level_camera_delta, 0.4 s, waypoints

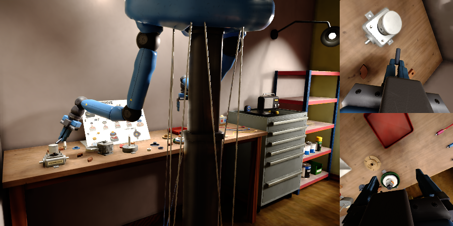R 117 250 1808, 0 100 0, 97 0 23, 94. L -590 350 1298, -46 87 -16, -87 -41 27, 10. Base. Camera 464, 0 15 99, 100 -1 0

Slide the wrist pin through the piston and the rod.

L534512475468528498490 B500500500
